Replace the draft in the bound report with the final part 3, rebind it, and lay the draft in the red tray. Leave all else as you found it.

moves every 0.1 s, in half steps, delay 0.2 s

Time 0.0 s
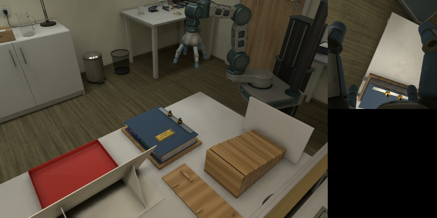C536 R537646572500600500528500404161t500407658i593500658m500593658r407500658e603590590

hold
R500494500
R500480500e502482500
R500464500e500464500
R500452500e498454500
R500456500e498456500
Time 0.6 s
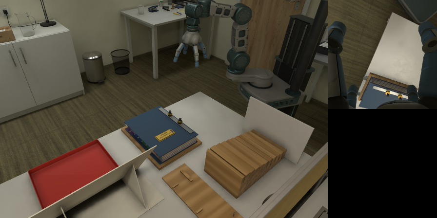C536 R537644572500600500528500404161t500407658i593500658m500593658r407500658e604589590

R500470500e498468502
hold
R500498500
hold
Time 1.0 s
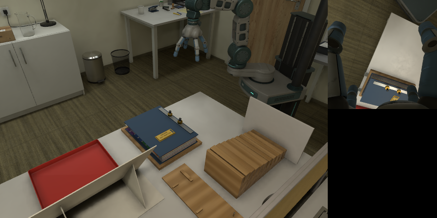C536 R537636572500600500528500404161t500407658i593500658m500593658r407500658e603580590

hold
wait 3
R498500500
R494500503e494500511
R491500504e490500522
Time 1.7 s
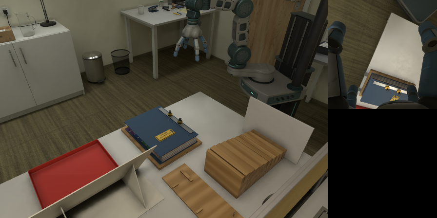C536 R537636572500600500528500404161t500407658i593500658m500593658r407500658e603580590

R489498506e491502526
R491500504e493504526
Re495506527
Re495506527
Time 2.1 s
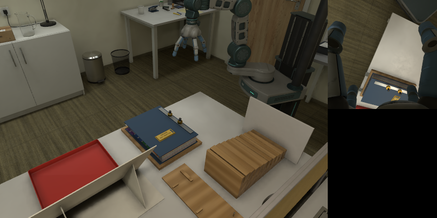C536 R535636573500600500528500404161t500407658i593500658m500593658r407500658e602580593

R502498500e496508531
R506498497e497510539
R514500499e502508530
R513500493e505504515
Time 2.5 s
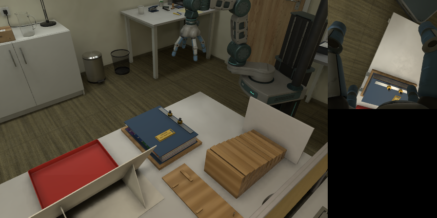C536 R534636572500600501528501404161t500407658i593500658m500593658r407500658e601581597

R509502492e503502507
hold
hold
hold
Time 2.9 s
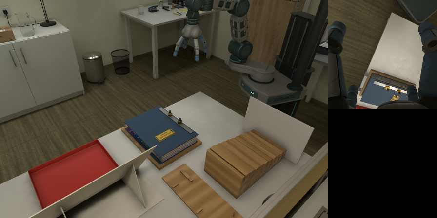C536 R536636572500600500528500404161t500407658i593500658m500593658r407500658e601582601

hold
B500500495
B500500488
B500500479
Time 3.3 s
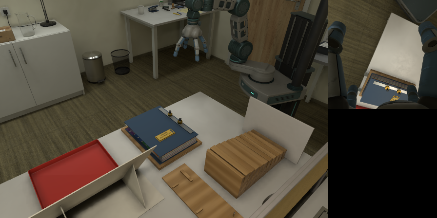C536 R537636572500600500528500404161t500407658i593500658m500593658r407500658e602582602

B500500471
B500500464
R500500502 B500500457
B500500450
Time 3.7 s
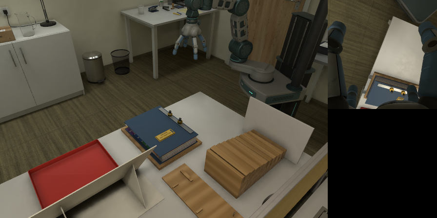C536 R536636579500600500523500403161t500407658i593500658m500593658r407500658e602582605

B500500444
B500500439
B500500434
R500500502 B500500429
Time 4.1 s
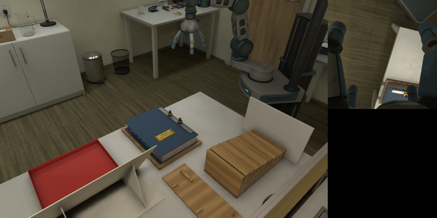C536 R536636599500600500508500400161t500407658i593500658m500593658r407500658e605582615

B500500425
B500500421
B500500419
B500500417
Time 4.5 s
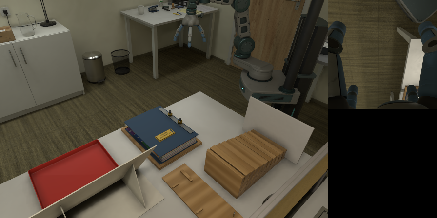C536 R540636626500600500487500401161t500407658i593500658m500593658r407500658e612582627

B500500416
B500500416
B500500417
B500500418
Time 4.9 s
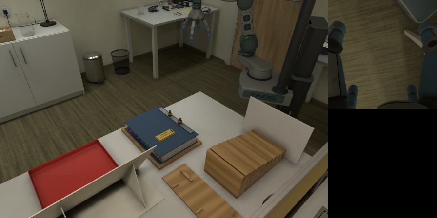C536 R553636657500600500463500407161t500407658i593500658m500593658r407500658e622582640

B500500420
B500500424
B500500428
B500500432
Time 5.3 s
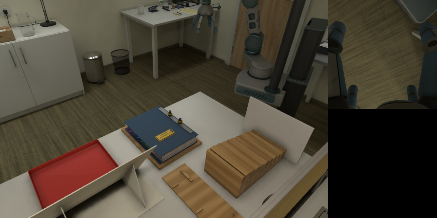C536 R573636683500600500441500419161t500407658i593500658m500593658r407500658e636582649

B500500436
B500500442
B500500449
B500500456
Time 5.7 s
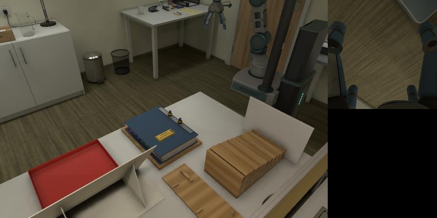C536 R594636700500600500426500433161t500407658i593500658m500593658r407500658e649582654

R498500498 B500500463
B500500470
B500500478
B500500486
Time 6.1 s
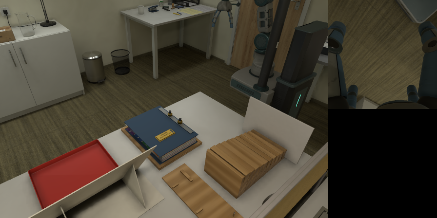C536 R611636710500600500417500445161t500407658i593500658m500593658r407500658e659582657

R498498498 B500500494
B502500501
B506500507
B512500514
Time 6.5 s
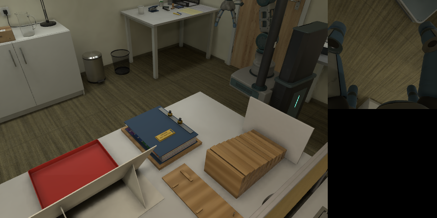C536 R615636712500600500415500448161t500407658i593500658m500593658r407500658e661582657

B517500521
B522501527
B527501532
R498502500 B532501536
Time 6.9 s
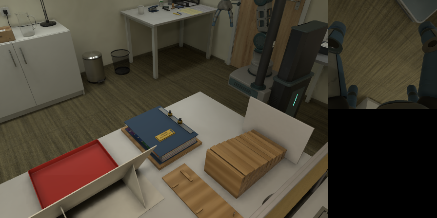C536 R609636714500600500416500445161t500407658i593500658m500593658r407500658e656582660

B537501541
R498500500 B542502547
B546502553
B550503556
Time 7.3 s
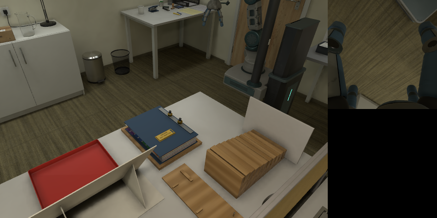C536 R588636718500600500423500436161t500407658i593500658m500593658r407500658e641582670

B554503560
R498500498 B557504564
B560504568
B563504571
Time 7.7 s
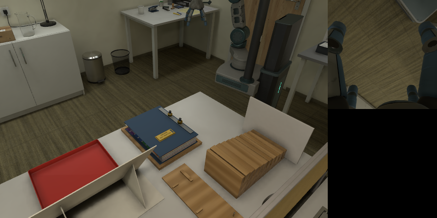C536 R554636720500600500435500424161t500407658i593500658m500593658r407500658e615582682

B566505573
B569505577
B571505579
B572506580
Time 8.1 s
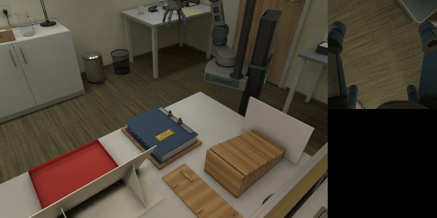C536 R513636714500600500453500412161t500407658i593500658m500593658r407500658e580582690

B573506583
B573506582
B574506582
B574506582
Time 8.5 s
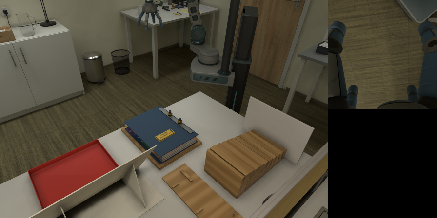C536 R462636693500600500479500402161t500407658i593500658m500593658r407500658e528582688

B574506582
B573506582
B572506581
B570506578
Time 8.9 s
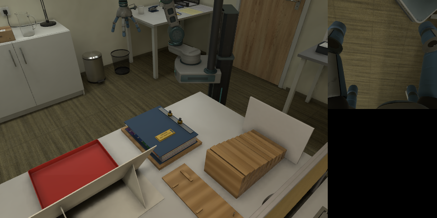C536 R427636668500600500502500400161t500407658i593500658m500593658r407500658e497582679

B568506576
B566506573
B564505570
B561505566
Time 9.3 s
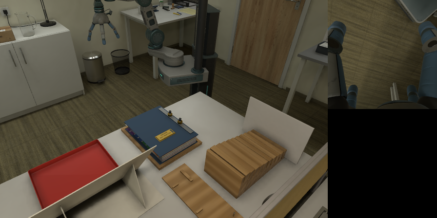C536 R396636631500600500526500403161t500407658i593500658m500593658r407500658e461582659

B558504562
B554504558
B550503553
B546503549
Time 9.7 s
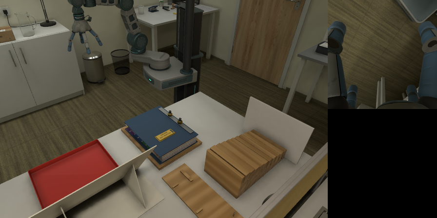C536 R377636593500600500546500411161t500407658i593500658m500593658r407500658e435582635

R500500502 B542502543
B537502538
B532502532
B528501527
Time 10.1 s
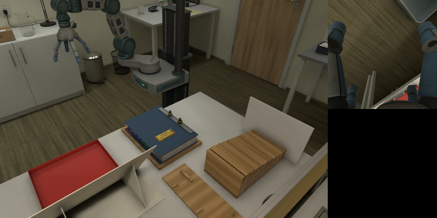C536 R369636562500600500560500420161t500407658i593500658m500593658r407500658e419582613

B523501520
B518501515
R501498504 B512501510
B507501505
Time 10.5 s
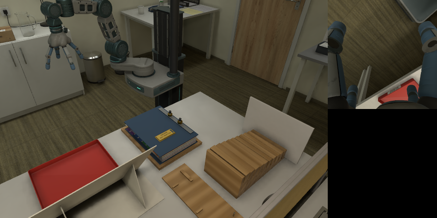C536 R366636543500600500568500426161t500407658i593500658m500593658r407500658e410582599

hold
R500500500
hold
hold
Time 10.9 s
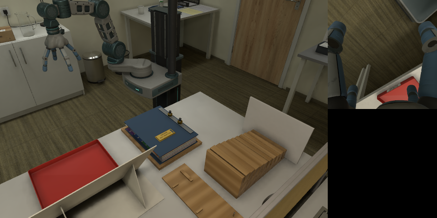C536 R364636539500600500569500428161t500407658i593500658m500593658r407500658e408582595

R506502491500502500500t500508500i492500500m500492500r508500500 B500500500
R515504481500506500500t500512500i488500500m500488500r512500500
R525508461500512500500t500511500
R536512444500518500500t500511499i490500499m500490499r510500499
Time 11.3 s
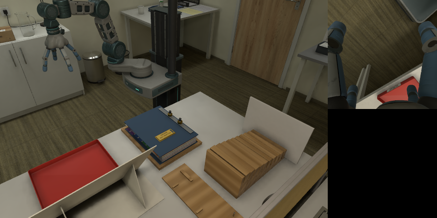C536 R365636538500600500568500427160t500411658i590500658m500590658r410500658e408582595

R550516431500522500500t500511500i489500500m500489500r511500500e516498456
R560516423500524500500t500511500i489500500m500489500r511500500e517498452
R568516420500524500500t500512500i488500500m500488500r512500500e513502453
R569518424500526500500t500512500i489500500m500489500r511500500
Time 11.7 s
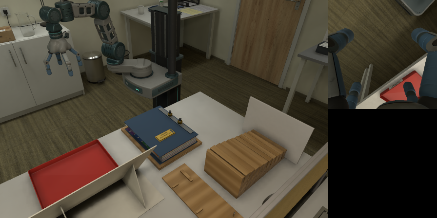C536 R372639528500600500559500420135t500424657i578500658m500578658r422500658e410582589

R574518429500526500500t500511500i489500500m500489500r511500500
R578518430500524500500t500512500i489500500m500489500r511500500
R581518433498524500500t500512500i489500500m500489500r511500500
R582516437498524500500t500512500i488500500m500488500r512500500
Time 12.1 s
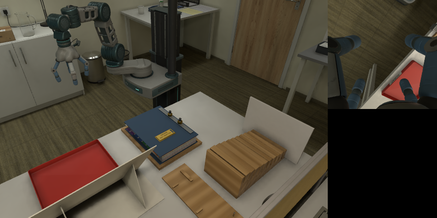C536 R386642512500600501543501410108t500438658i565500658m500565658r435500658e413583579

R585516443500524500500t500512500i488500500m500488500r512500500
R587518444500524498500t500512500i488500500m500488500r512500500
R590518448500526498500t500512500i488500500m500488500r512500500
R591516454498526500500t500506500i487500500m500487500r513500500
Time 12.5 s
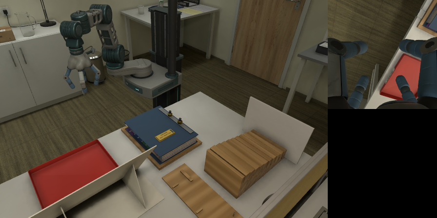C536 R404646499499600501526501404081t500452658i552500658m500552658r448500658e418583569

R596518459498524500500t500505500i494500500m500494500r506500500
R597518463500524500500i494500500m500494500r506500500
R597516467500524498500t500505499i494500498m500494498r506500498
R598516471500524498500t500512496i483500494m500483494r517500494
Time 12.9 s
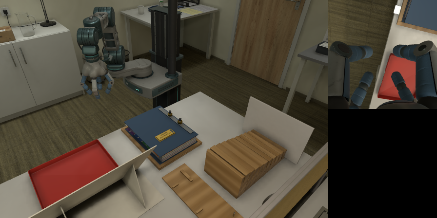C536 R423650489499600500508500400057t500463658i539500658m500539658r461500658e424584561

R601518476498524500500t500501500i498500500m500498500r502500500
R602518478498524500500t500497501
R603518484500524500500
R602516488500524498500
